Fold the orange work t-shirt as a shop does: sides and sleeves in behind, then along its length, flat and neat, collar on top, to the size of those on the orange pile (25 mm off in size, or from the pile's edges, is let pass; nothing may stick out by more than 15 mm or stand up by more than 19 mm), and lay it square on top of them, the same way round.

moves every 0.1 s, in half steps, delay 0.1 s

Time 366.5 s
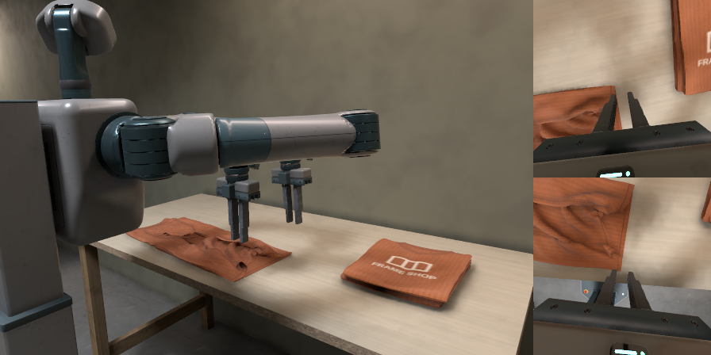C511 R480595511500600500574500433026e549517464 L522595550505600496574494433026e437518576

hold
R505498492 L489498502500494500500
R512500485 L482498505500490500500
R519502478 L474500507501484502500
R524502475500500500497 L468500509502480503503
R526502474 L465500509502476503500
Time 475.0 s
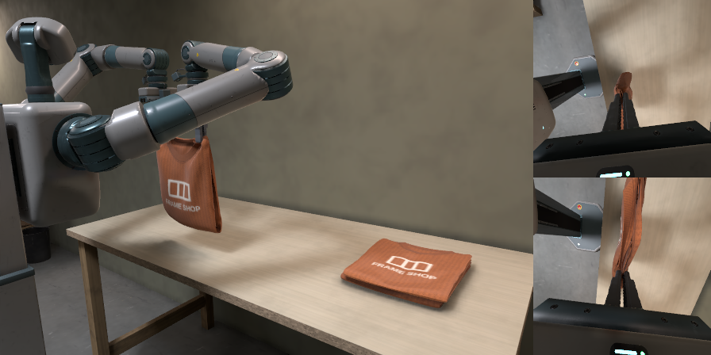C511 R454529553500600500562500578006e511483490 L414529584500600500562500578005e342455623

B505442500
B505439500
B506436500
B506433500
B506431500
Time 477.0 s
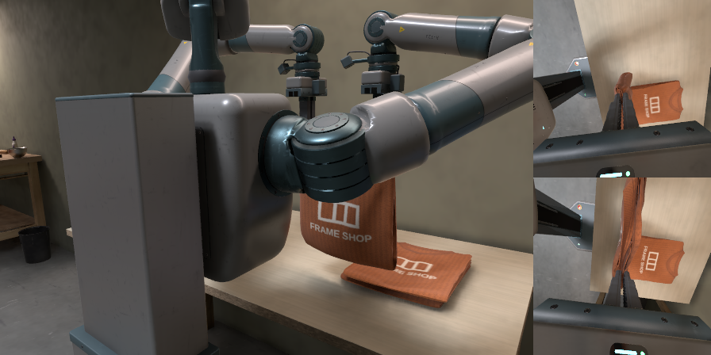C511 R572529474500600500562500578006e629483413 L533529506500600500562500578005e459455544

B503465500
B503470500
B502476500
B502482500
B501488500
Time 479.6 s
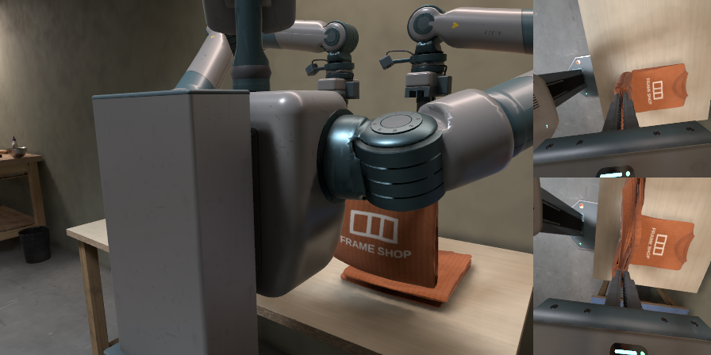C511 R585532457500600500562500579006e644484400 L545532488500600500561500579005e475453534

R491518475 L490518473500498500500
R494520480500498500500 L494520480
R497522485 L496522483
R501528490 L500528488
R503532493 L502534492
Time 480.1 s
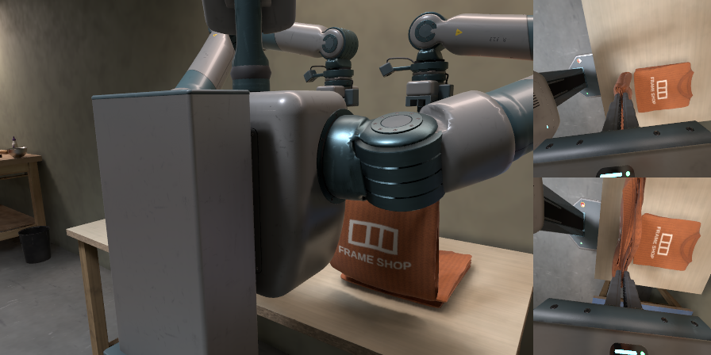C511 R584537451500600500561500579006e646487396 L544537482500600501561500579005e478453532

R504538495 L503538493
R504540495e509524492 L501540494500498500500
R501538494500498500500 L501538494
R501532497 L501532497
R503522501 L503522501
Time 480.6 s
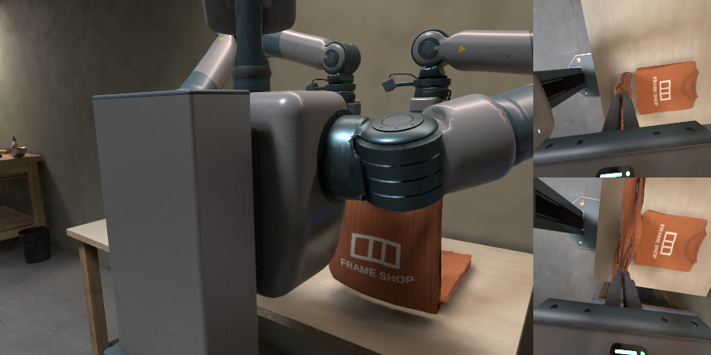C511 R585544451500600500561500580006e647491395 L545544481500600500560500580005e482456533

R507514507 L504514507
R514508517 L511510517e505512508
R520504527 L520506527e504514509
R528502539 L530504538e504518514
R534502545 L535502546e506520513
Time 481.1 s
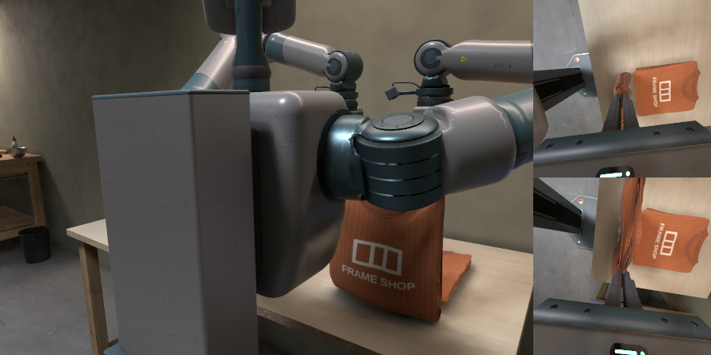C511 R588548454500600500560500580006e648494396 L548548484500600500560500580005e484459535

R536502548 L537502550e507522514
R537504550 L537502550e508522512
R535504546 L535504546e509522511
R533506543 L531506544e509522511
R530508538 L528508539500500500500e511522510
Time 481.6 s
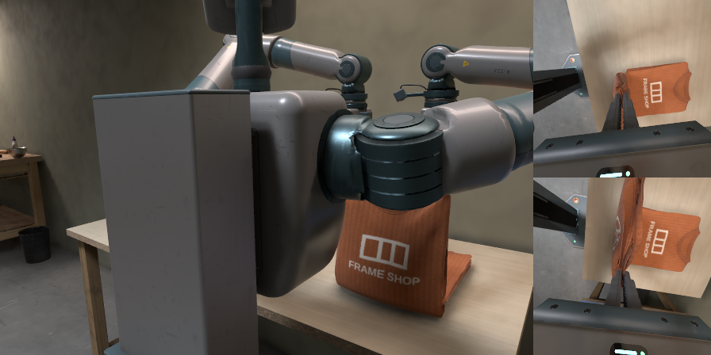C511 R597549464499600500560501580006e648497399 L556549495500600500560500580005e485463537

R526510536 L526512536e512522511
R525514534500500500500 L525516534e514524510
R524518532 L524520532500500500500e514526510
R522522531 L522522531e515526509
R521524529500500500500 L521522529498500501500e515526509
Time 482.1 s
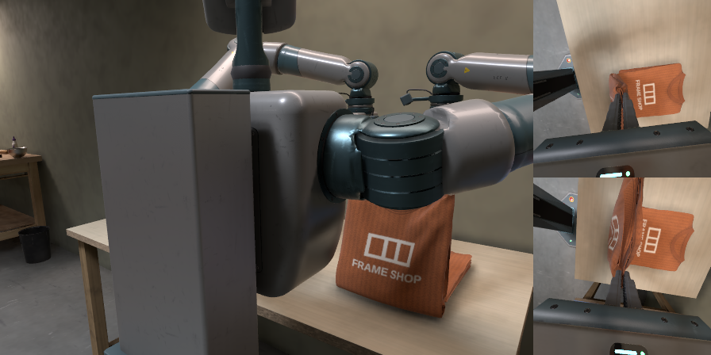C511 R603553472499600499560501580006e648500402 L562553502499600499560501580005e488468539

R519524528498500501500 L519524528
R517524527 L517524527
R516524525 L516526525
R515524523500500500500 L515526523498498501500
R514524522498500501500 L514524522
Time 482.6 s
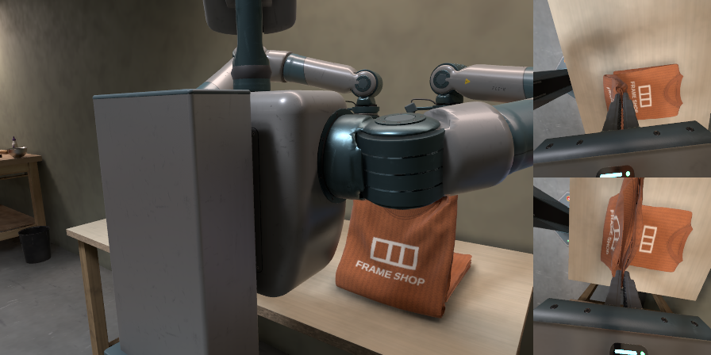C511 R607558478498600498560502580006e648504405 L567558508498600498561502580005e491473541

R512522518 L512522518
R508516512 L506514513
L502506506500500500500
hold
R497496499 L497498499
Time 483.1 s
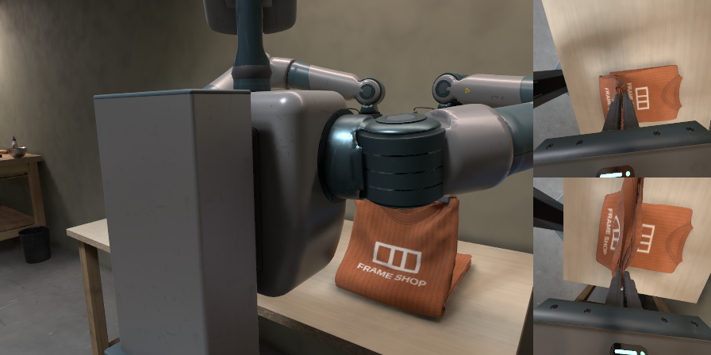C511 R609562481497600497560504580006e648506407 L569562512498600497560503580005e492476541

hold
hold
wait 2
R497496502
hold
hold
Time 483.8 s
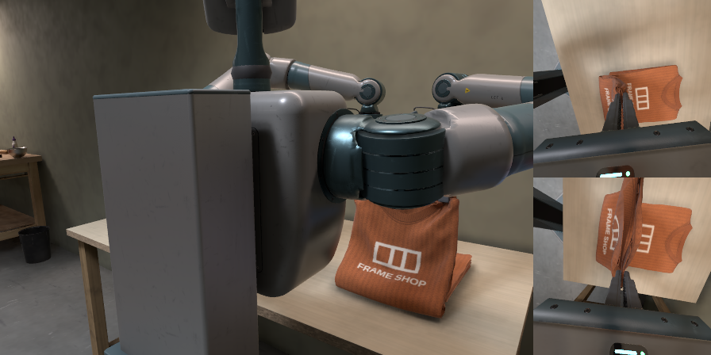C511 R609562481498600497560503580006e648506407 L569562512497600498560504580005e492476541

hold
hold
R504502507 L503502508
R510508515 L510508515
R516514525498500501500 L516514525498500501500
R520518530 L521520532
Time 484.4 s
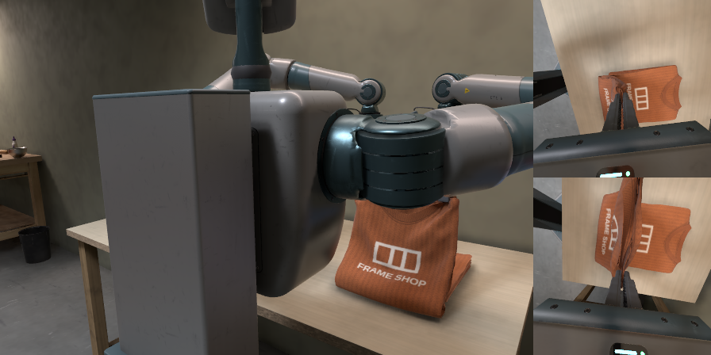C511 R611563483498600497560504580006e647507409 L570563513497600497560504580005e493478542

R526522536 L524522537e520526501
R528526539 L528526539500500500500e524530501
R529530541498500501500 L530530542500500500500e526532500
R531532544 L531534544498500501500e529538500
R532538546498500501500 L531536547
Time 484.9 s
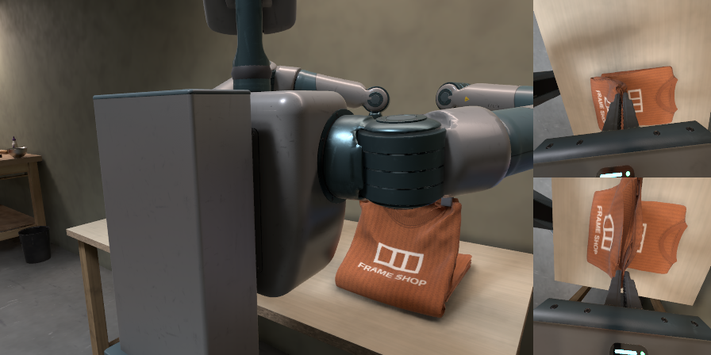C511 R616568490496600496560505580006e646509413 L576568520496600496560505580005e497482542

R533540548 L532540546
R532542546500500500500 L532542546500500500500
R531542544500500500500 L532544546498500501500
R531546544498500501500 L531546544
R530546542 L530548542
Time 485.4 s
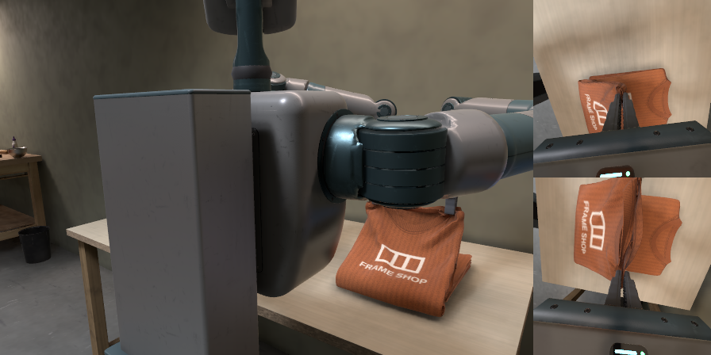C511 R623577500495600494560507580006e644514420 L583577530495600494560507579006e503491542

R529548541 L529548541500498500500e538548489
R527548537500500500500 L527548537500498500500e539546487
R526546533500500500500 L525546534500500500500e536546486
R522546531 L522546534500500500500e536550486
R520542527500500500500 L520542530500500500500e538548485
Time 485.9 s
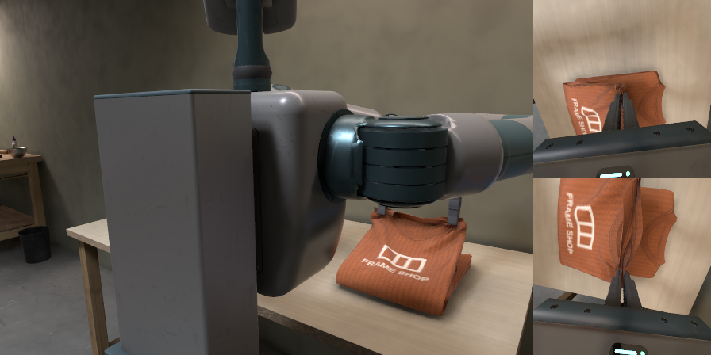C511 R630588510493600493560510579006e639521429 L590588540494600493560509579006e511503540

R517538527 L516540525
R516534521499500498500 L513532520500500500500
R511528517 L510528515
R507516510 L507516510
R502506503500500500500
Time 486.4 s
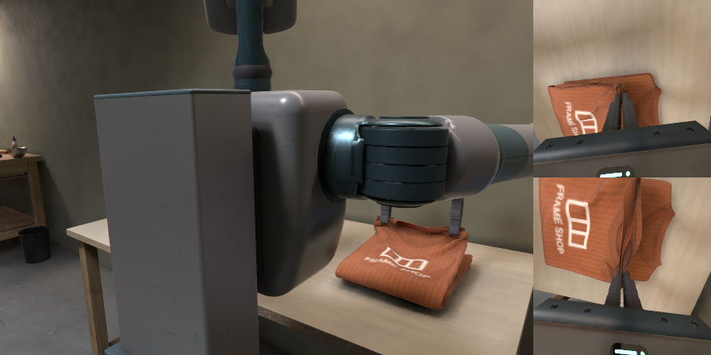C511 R634596515493599492560510579006e636524435 L594596545493599492560510579006e516510538

hold
hold
hold
hold
R499502503 L499502503
R504508507 L503508508
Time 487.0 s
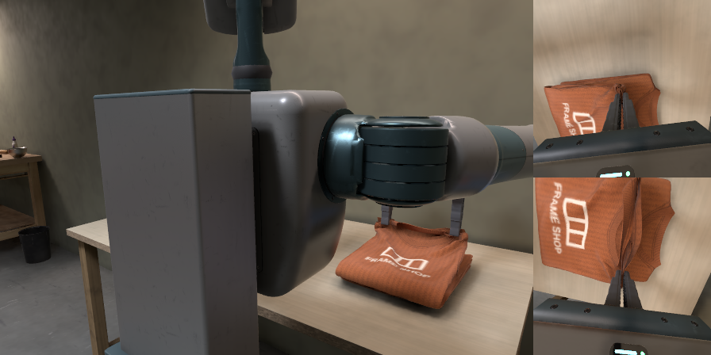C511 R634597515493599492560511579006e636525435 L594597545493599492560510579006e516510538

R508516512 L507516510
R509520513 L509520513
R510524515 L511526517
R511526517 L510528520
R512530518 L512530518
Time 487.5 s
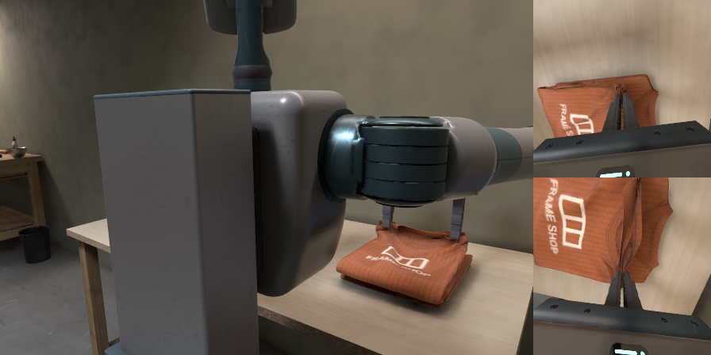C511 R636601517493599492560511579006e634527438 L596601547493599492560511579006e519514536

R512532518 L511532517
R513532516 L510532515
R509530513 L509532513
R508528512 L506528513
R507524510 L504526509
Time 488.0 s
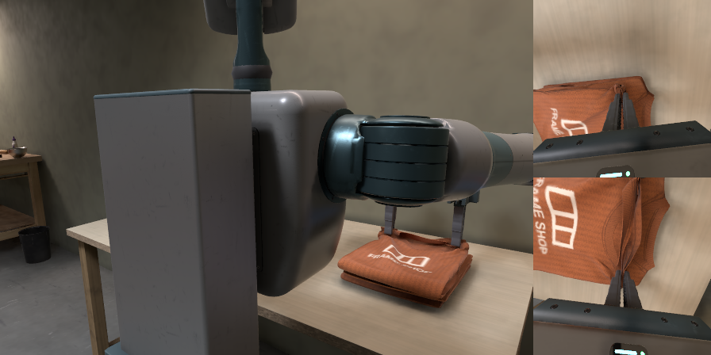C511 R639608521493599492560511579006e629531443 L599608552493599492560511579006e524522531

R504520507 L503522508
R503516505 L502518506
hold
L500510500
R498502501
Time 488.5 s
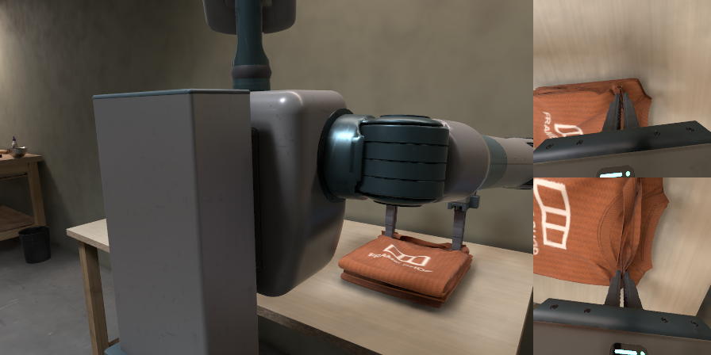C511 R640612523493599492560511579007e628533445 L600611553493599492560511579006e527526529

hold
hold
hold
R499500498502500499500
R500498500502500499511 L498506501502500499512
R502496503503500498500 L499502503502500496500
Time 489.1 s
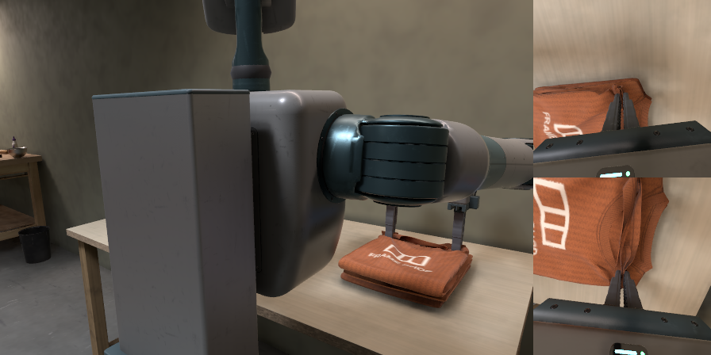C511 R640612523493599492560510579007e628533445 L600611553493599492560511579009e527526528

R503492508505500497518 L502498503504500495506
R503488508506500494500 L503488508506500494500
R504488509506500494500 L504488507507500493500
R508492509507500493500 L505492511507500493500e502492499
R510494512507500493504 L507496514507500493504
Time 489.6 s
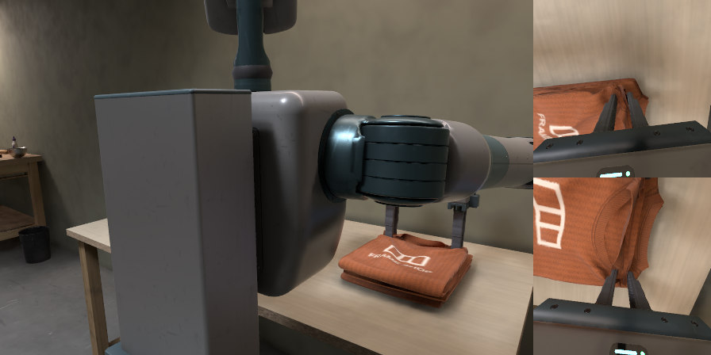C511 R642611525496600495560506580025e629532444 L602611555496600495560506580025e525524531

R514496517509500492500 L512496518509500492500
R513496520511500491500 L515494519511500491500
R514496522512500490500 L514496522512500490500
R515496523512500490500 L514496522512500490500
R515496523511500491500 L514498522511500491500
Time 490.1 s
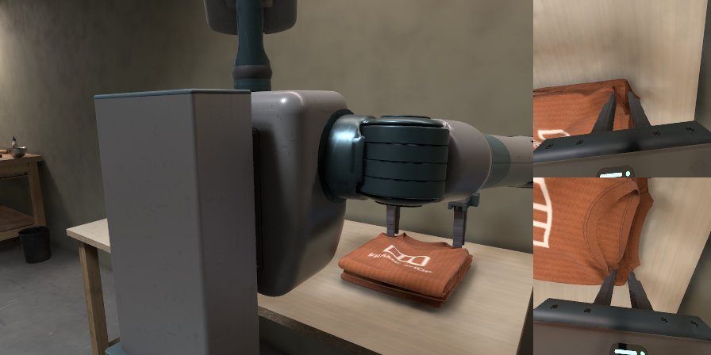C511 R645611529502600503560497580029e629532443 L605611559502600503560497580029e524522531

R515498523511500491500 L515498523511500491500
R515500523511500491500 L515500523511500491500
R517502522511500491500 L517500522511500491500
R517502522511500491500 L515502523511500491500
R513500520510500493500 L513500520509500492500
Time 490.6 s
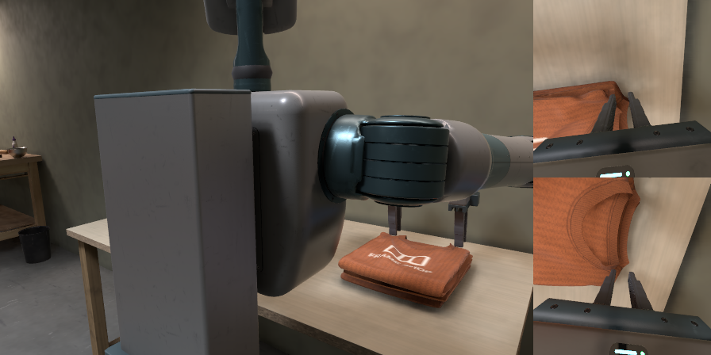C511 R649611534509599510560487579029e629532444 L609611565509599510560487579029e524522531

R510498515508500495500 L509500513508500495500
R504490507507500496500 L503492508507500496500
R499478498505500497500 L497478499505500497500
R494462494504500495500 L494460494504500495500
R492448491 L492448491
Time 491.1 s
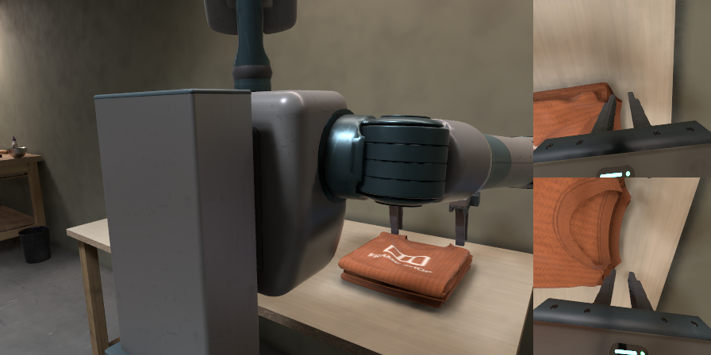C511 R651610537512598515559481578029e631531442 L611610567512598515559481578029e522520533

R490442488 L487442487e486458511
R485442481500500500500 L482442480e489454509
R478444474498500504503 L478442474497500502503
R472442464496500505500 L470442465496500505500
R463442455494500506500 L463442455494500506500
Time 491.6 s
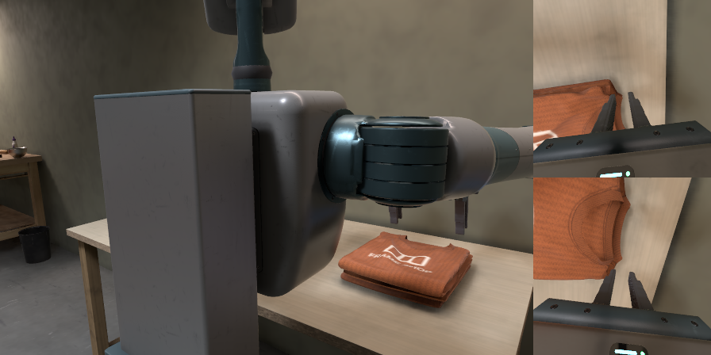C511 R648598533513598516559480578032e635524437 L608598564513598515559480578032e517509536

R459442448493500507500 L459442448493500507500
R456442443490500507500 L454442444490500507500
R455446441490500507500 L453446440490500507500e475456509
R453448442491500508503 L453450442491500508503
R455454441491500508500e512470475 L453454442491500508500
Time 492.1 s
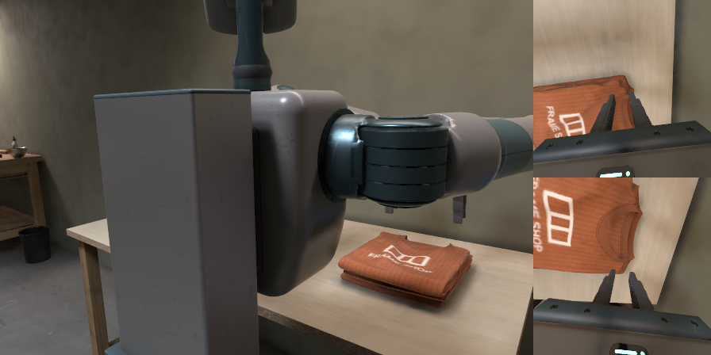C511 R640587522509599510560486579033e640518429 L600587552509599510560486579032e510497539

R455458441491500508500e512472475 L454458444493500507500e477468505
R455462441492500505500 L456462443492500505500e480470506
R453462442493500507500 L455462441492500505500e480468506
R452466441493500507500 L452468441491500508500e479474504
R453470440491500508500 L451468439491500508500
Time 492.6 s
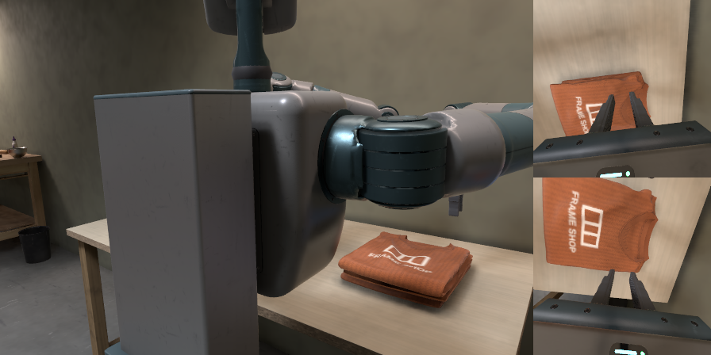C511 R631578510504600505560493580035e643512422 L591579540504600505560493580035e504489541

R452472438490500507500 L451472439493500507500
R458476446492500505500 L458476446492500505500
R471484466 L473484465495500503500
L485494484
R494498494
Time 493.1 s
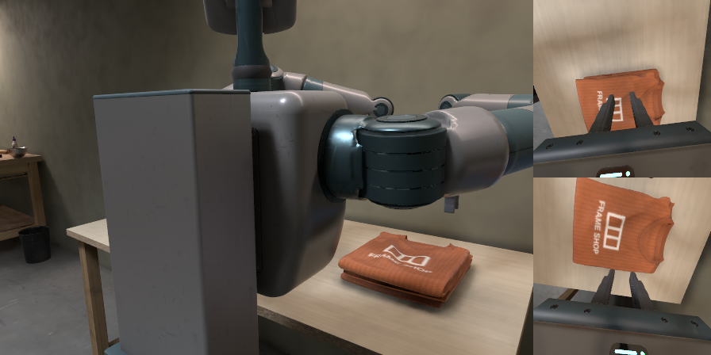C511 R623574500501600501560499580035e645510417 L583574530501600501560499580035e500485542

hold
L497498499
hold
hold
R504508509500500500496 L507508507500500500496
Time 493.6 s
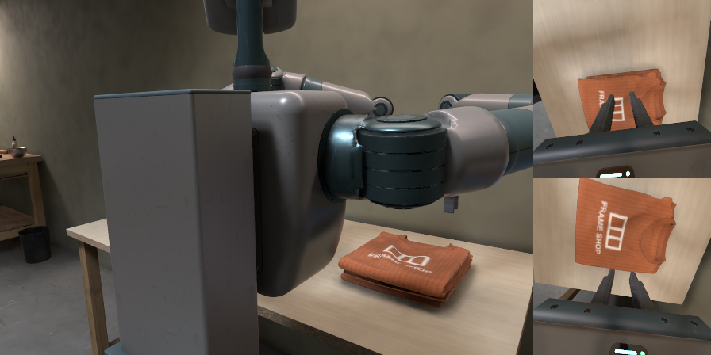C511 R623574499500600500560500580035e645510417 L582574530500600500560500580035e500485542

R511520521502500499492 L515520516502500499492
R518532531 L526532526e527530494
R522538538503500498495 L531540533503500498495e532534494
R526544543 L536544536e535540491
R528548546503500498495 L537550538503500498495
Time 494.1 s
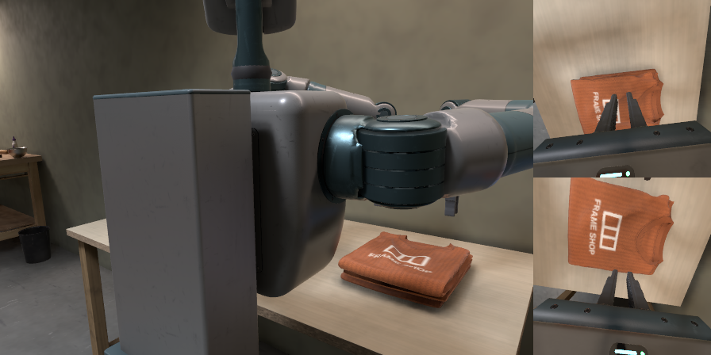C511 R626579505501600501560499580022e643514421 L587579534501600501560499580022e505491541

R529554548503500498500 L540552539
R529554548502500496494 L541556540502500496494
R529558548 L540558543
R529558548503500498496 L537560543503500498496
R531560547 L537560543
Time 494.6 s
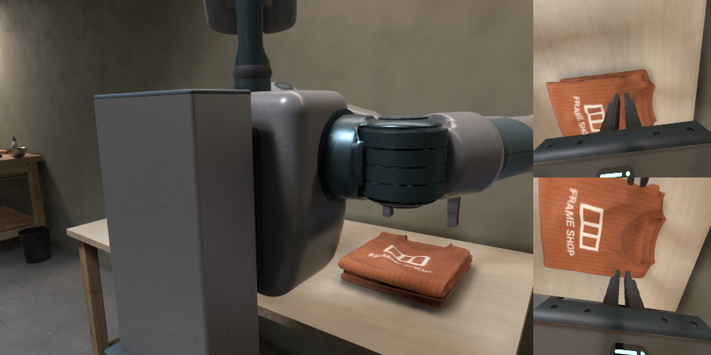C511 R633591515502600502560498580004e639520430 L596591543502600502560498580003e513503539

R529560545502500499495 L539560541502500499495e551566469
R529558541 L535558539
R523556535 L528556532
R515548523 L517550522
R508542512 L509544513
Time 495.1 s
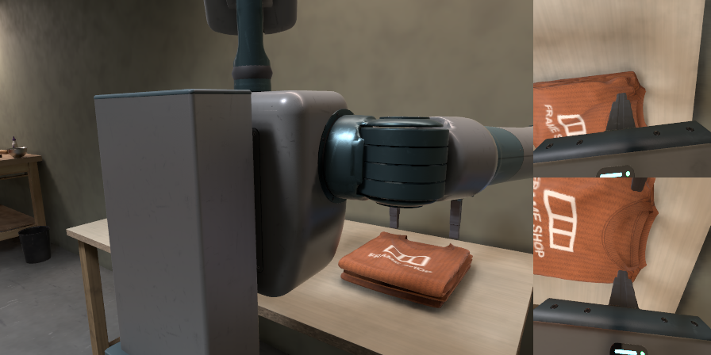C511 R639604524501600502560498580000e634528438 L604604552501600502560498580000e522515533

R502536506 L503536505
R500532500 L500532500
R497528499 L497526499
R497522499 L497522499
R497516499 L497516499
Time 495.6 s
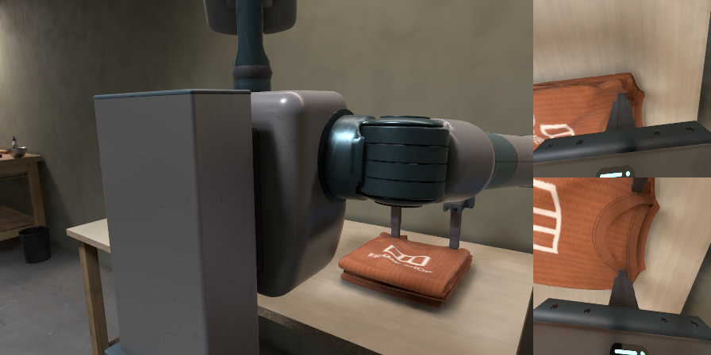C511 R640612526502600503560497580000e632532439 L605612553502600502560497580000e523521532

R497512499 L497512499
R499508498 L497508499
hold
hold
R500504500
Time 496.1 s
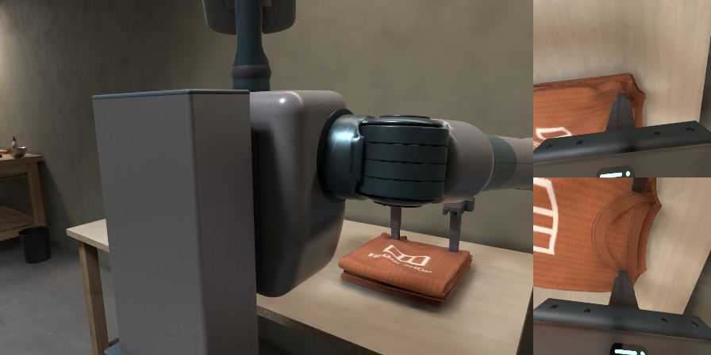C511 R640613526502600503560497580000e632532440 L605613553502600502560497580000e524522532

R500502500 L498504501
R501502502
R501502502 L501502502
R503502505 L502502503502500499500
R504502507501500497500 L503504505
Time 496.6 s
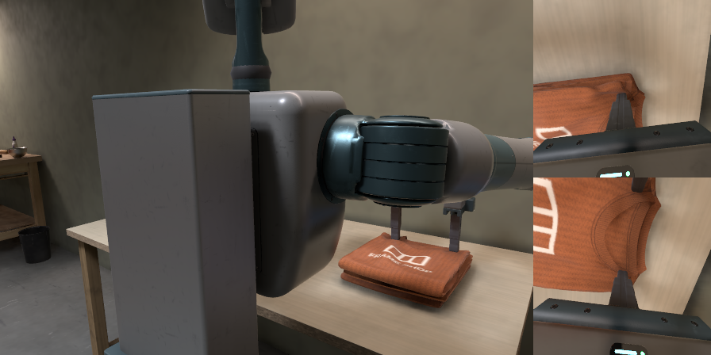C511 R640613526502600503560497580000e632533440 L605613553502600502560497580000e524522531

R505502508 L503504508
R505502508 L504502509502500499500
R505502508503500498500 L504502509
R504502509 L504502509503500498500
L502502506
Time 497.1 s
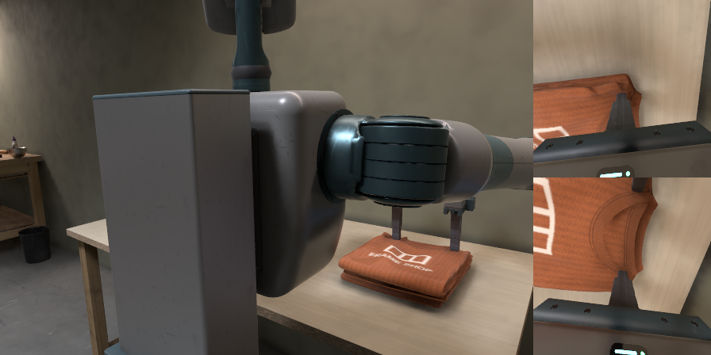C511 R641614528503600503560496580000e631533442 L606614555502600503560496580000e525523530

R502500503
hold
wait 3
R498502501 L498502501
R498504501 L499504503
R501504502
